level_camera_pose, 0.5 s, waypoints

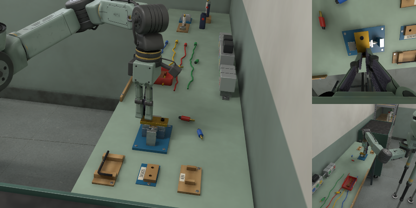R -1 467 906, 0 100 0, -27 0 -96, 9. Base. Camera 543, 3 44 90, 100 -6 0
R500617477500600500473500404009 B500500500

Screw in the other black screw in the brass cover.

R500617476500600500512500401015
